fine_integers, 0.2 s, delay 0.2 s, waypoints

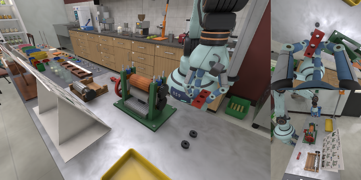R 386 193 206, 1 3 -100, -6 -100 -3, 19, tips 0 -29 147, 15 7 144, 0 7 145. Base. Camera 751 278 424, -61 -59 -52, -69 72 -1
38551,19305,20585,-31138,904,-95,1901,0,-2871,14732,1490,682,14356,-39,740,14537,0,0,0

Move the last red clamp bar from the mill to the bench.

38552,19595,9082,-30939,1168,-161,428,0,-968,13933,1573,-4,14249,29,-1043,13999,13,52,6
